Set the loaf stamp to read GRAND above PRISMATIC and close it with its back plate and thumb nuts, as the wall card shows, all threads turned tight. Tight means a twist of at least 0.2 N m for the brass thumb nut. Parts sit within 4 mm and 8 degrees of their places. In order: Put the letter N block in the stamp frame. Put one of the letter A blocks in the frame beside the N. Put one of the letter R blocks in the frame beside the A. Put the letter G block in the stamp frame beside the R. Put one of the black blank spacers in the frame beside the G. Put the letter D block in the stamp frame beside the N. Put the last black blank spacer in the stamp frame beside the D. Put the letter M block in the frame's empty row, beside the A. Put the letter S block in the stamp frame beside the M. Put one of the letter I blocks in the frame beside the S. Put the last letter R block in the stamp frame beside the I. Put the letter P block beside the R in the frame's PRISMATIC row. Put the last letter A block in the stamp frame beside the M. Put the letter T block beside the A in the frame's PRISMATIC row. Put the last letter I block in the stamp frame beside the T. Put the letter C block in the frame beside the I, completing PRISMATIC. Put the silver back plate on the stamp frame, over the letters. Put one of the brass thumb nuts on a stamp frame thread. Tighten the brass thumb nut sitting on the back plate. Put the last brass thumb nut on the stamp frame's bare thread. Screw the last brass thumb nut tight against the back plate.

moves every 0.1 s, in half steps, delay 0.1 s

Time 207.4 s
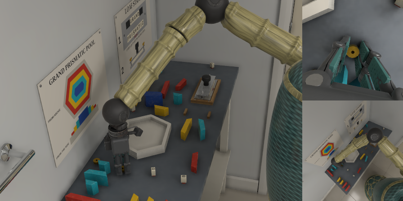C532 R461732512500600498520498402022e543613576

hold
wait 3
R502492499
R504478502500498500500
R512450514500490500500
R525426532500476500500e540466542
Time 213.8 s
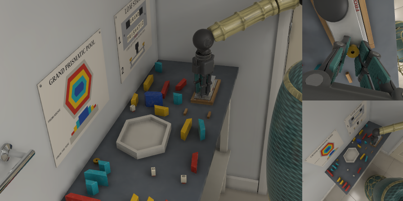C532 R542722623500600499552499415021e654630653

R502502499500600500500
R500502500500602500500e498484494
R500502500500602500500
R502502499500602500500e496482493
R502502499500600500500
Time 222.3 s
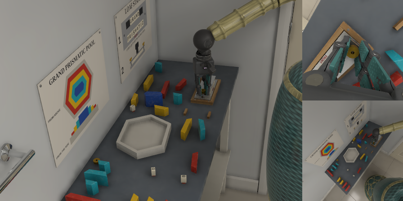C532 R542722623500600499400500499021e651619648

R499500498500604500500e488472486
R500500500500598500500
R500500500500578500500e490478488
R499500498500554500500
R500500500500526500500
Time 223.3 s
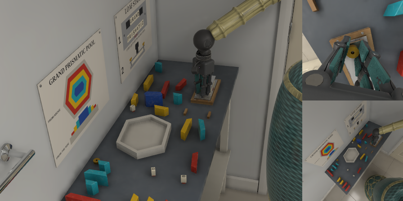C532 R542722623499600499439500579021e648610644

hold
R499498498
R499498498500490500500e503506503
R499500498500468500500e504514507
R500500500500442500500
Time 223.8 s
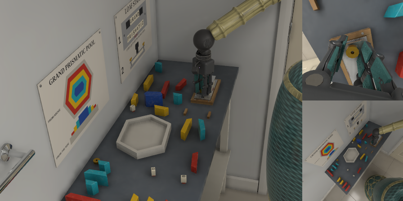C532 R542722622499600499434500575032e649611645

R500500500502418499500e508524512
R500500497502402499500
R502500499500396500500e509530513
R500498500500396500500e510532515
R500500500500396500500
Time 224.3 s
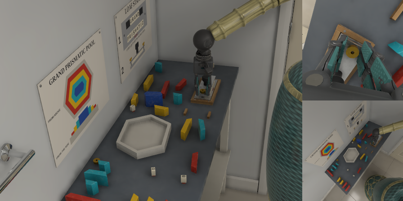C532 R542722623500600499400500501032e651617648

R499500498500396500500e506524510
R499500498500396500500
R500500500500396500500e506526510
R500498500500396500500
R500500500500396500500e504522507
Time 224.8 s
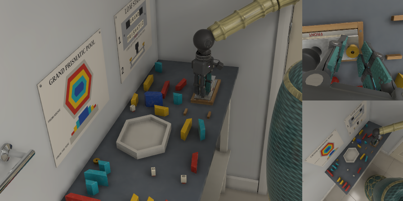C532 R542722623500600499444499417032e653624651

R499500498500396500500e505524509
R500500497500396500500
R500500500500396500500e502518506
R500500500500398500500
R499500498500400500500e502520506
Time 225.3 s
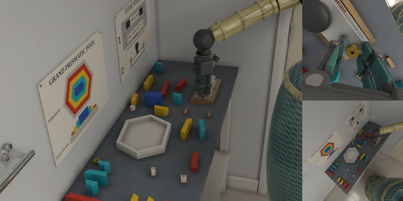C532 R543722623500600499539499408032e654629653

R499498498500400500500
R500500500500400500500e505518506
R499500498501400502500
R502500499500400500500e504516505
R500498500500400500500
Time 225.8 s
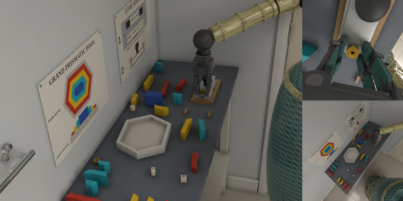C532 R542722623500600499598500478032e655633654

R500500500500400500500e504516505
R499500498500400500500
R499500498500402500500e501514504
R499498498500402500500
R502500499500400500500e504516505
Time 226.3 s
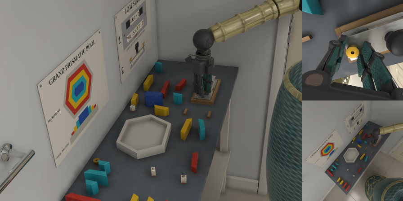C532 R542722623500600499575501566032e655637655

R502500499500400500500
R500500500500408500500e503512503
R499500498500424500500
R499500498500446500480
R499498498500472500500
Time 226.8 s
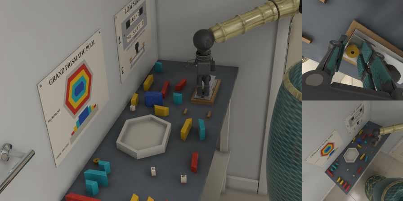C532 R543722623500600499502501600032e656640656

hold
hold
R500498500500510500500
R500498500500532500500e504506502
R500498500500558500500
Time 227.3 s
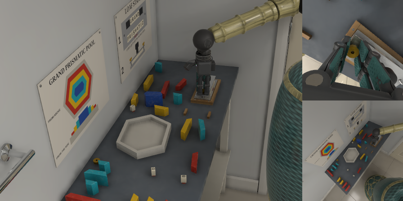C532 R543722623500600499501501600020e656640656

R499498498500580500500
R499500498500594500500e500486497
R499498498500600500500
R500498497500600500500e500490497
R500498497500600500500
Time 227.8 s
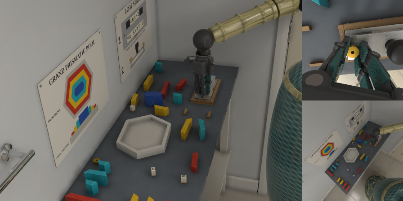C532 R542722623500600499573501568020e655638655

R500498500500600500500e500490497
R500498500500600500500
R500498500500600500500e497488497
R500500500500600500500
R500498500502600499500e496486495
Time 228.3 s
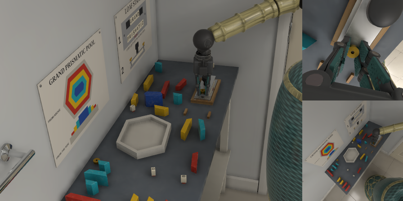C532 R542722623500600499598500480020e655635654

R500498500502598499500
R500498500500598500500e496486495
R500498497500600500500
R500498497500602500500e495484494
R500498497500604500500
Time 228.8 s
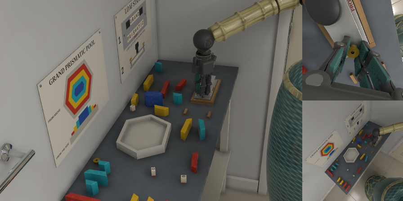C532 R542722623500600499541499409020e654630653

R499498498500604500500e495484494
R499498498500604500500
R500498500500604500500e496482493
R500498500500604500500
R500498500500604500500e493480492
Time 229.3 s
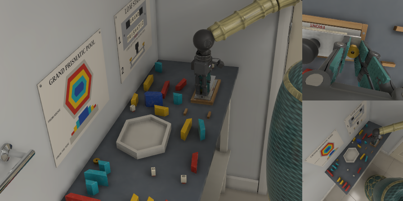C532 R542722623500600499446499416020e653625651

R500498500500604500500
R499498498500604500500e495478491
R499498498500604500500
R502498499500604500500e494476490
R502498499500604500500e494478490
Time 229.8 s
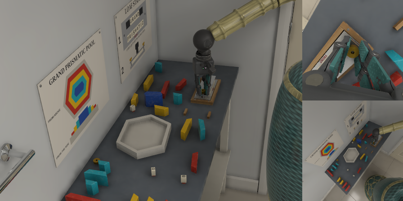C532 R542722623500600499400500498020e651619648

R500498500500606500500
R499498498500598500500e491474487
R499498498500578500500
R500498500500554500500
R500498500500526500500
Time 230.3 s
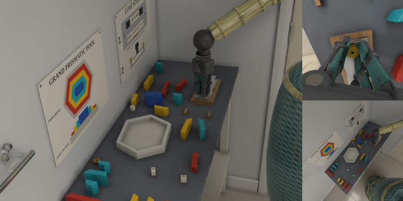C532 R542722623500600499433501574020e649612645

R500498500500508500500
hold
hold
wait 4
R500496497500500500512
hold
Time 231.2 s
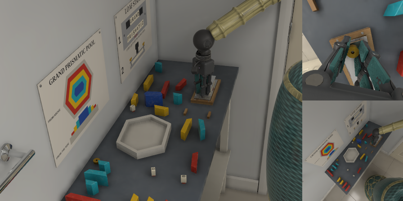C532 R542722623500600499439501579020e648610644

hold
R500500500
R500502500500490500500e502510506
R500500500500468500500e505516509
R500500500500444500500
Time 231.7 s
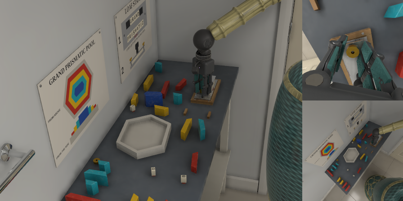C532 R542722622500600499434500575032e649611645

R499500498500418500500e508526512
R499500498500402500500
R500500500500396500500e510530515
R500498500500396500500
R502500499500396500500e508528512
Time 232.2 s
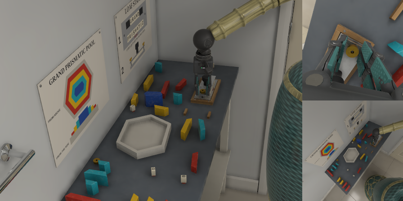C532 R542722622500600499400500501032e651617648

R499500498500396500500
R499500498500396500500e506526510
R500500500500396500500
R500500500500396500500e505524509
R499500498500396500500
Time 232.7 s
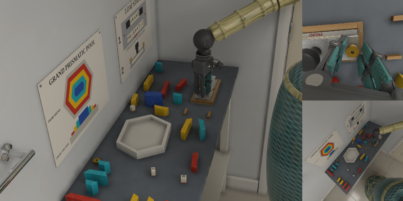C532 R542722623500600499444499417032e653624651

R499500498500396500500e505522509
R502500499500396500500
R502500499500396500500e505520506
R499500498501398502500
R499500498500400500500e502518506
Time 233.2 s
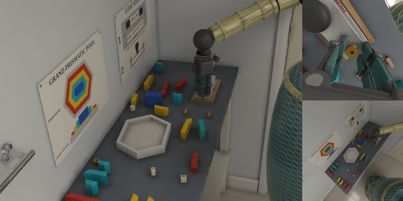C532 R543722622500600499539499408032e654629653

R500498500500400500500
R500500500500400500500e505518506
R499500498500400500500
R499500498500400500500e502516506
R499498498500400500500
